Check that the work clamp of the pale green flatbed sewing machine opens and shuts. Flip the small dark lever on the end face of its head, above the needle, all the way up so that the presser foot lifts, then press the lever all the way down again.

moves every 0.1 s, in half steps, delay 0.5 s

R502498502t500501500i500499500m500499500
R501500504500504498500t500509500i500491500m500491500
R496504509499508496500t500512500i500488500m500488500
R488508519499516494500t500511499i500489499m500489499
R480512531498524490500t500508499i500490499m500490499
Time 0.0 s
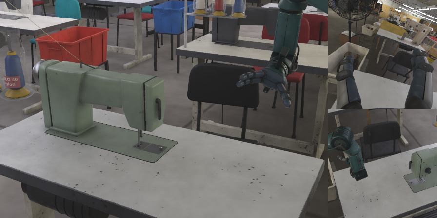C522 R559588499457507410415465538106t500437622i510562623m490562623e591528540

R474516539495530487500t500506500i500489500m500489500
R472518539495534485500t500506500i500488500m500488500
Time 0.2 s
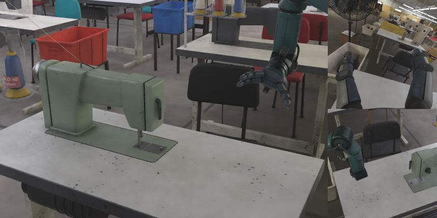C522 R559588499457507410414465538106t500437622i510562623m490562623e591528540

R472518539496536484500t500506500i500488500m500488500
R470518540496536484500t500507500i500488500m500488500
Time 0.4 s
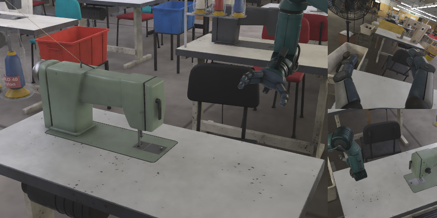C522 R558589500453508412415467542091t500446623i510552624m490552624e592528541

R470518540496536484500t500508500i500488500m500488500
R470518540496536484500t500509500i500488500m500488500
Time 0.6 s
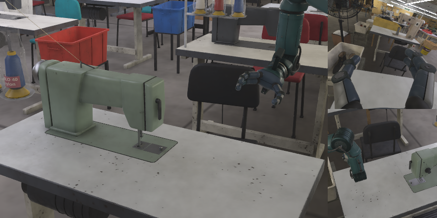C522 R556590503447509415418469548083t500450622i510548623m490548623e593529542

R470518540496534484500t500509500i500495500m500495500
R470518540496534484500t500509500i500495500m500495500
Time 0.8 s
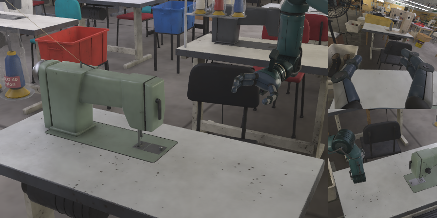C522 R551593508436511424424477561070t500454622i510539623m490539623e593530544

R470518540496536484500t500512500
R470518540496536484500t500504499i500495499m500495499
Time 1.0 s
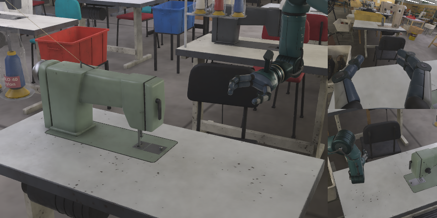C522 R548595513427514433432482571059t500459622i510532623m490532623e594530544

R470516540496536484500t500514496i500487496m500487496
R470516540496536484500t500502500i500499500m500499500
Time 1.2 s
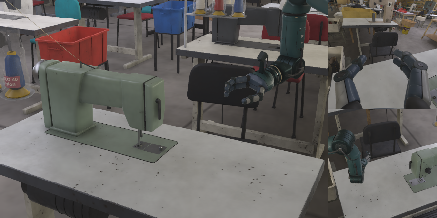C522 R544597517420517443441487580047t500464622i510525623m490525623e594530544

R470518538496534484500t500511498i500494499m500494499
R468518540496536484500t500498502i500506502m500506502
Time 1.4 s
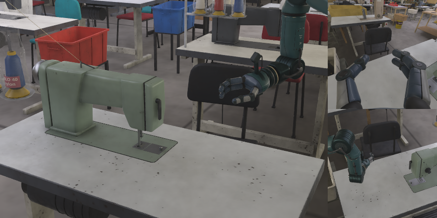C522 R540599522414522453451491587040t500469622i510524623m490524623e593530543

R468516540496536484500
R468516538496536484500
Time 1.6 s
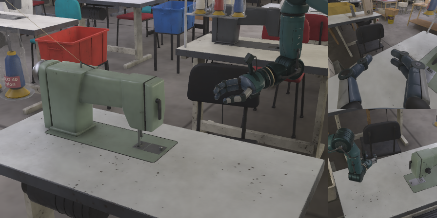C522 R537602526410526465462495592032t500474622i510521623m490521623e592530542

R468516538496536484500
R468516538496536484500
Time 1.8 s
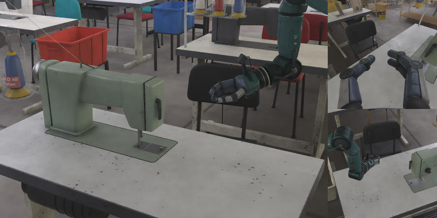C522 R533604531408531476474499597024t500479621i510517622m490517622e591529539

R468518540496534484500
R466518540496534484500
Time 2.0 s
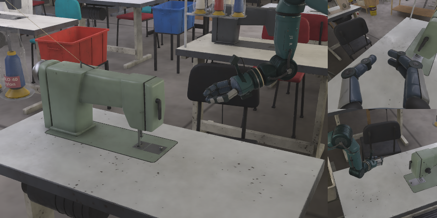C522 R529606535408537487487501599023t500481621i510518622m490518622e589529537

R466516540498536484500
R466516539498536484500e484516458
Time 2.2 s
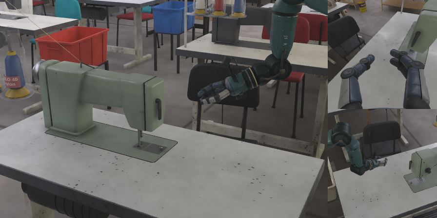C522 R525608540409542499500503600029t500478622i510521623m490521623e586528533

R468516532497532486500
R477510524497524488500
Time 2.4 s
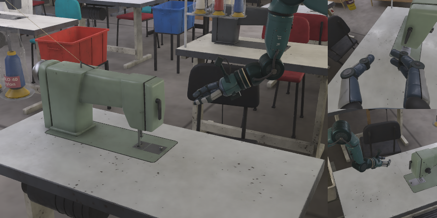C522 R522610544412547510513505599029t500478622i510522623m490522623e584528530

R484506522498520490500
R487506523498518492500
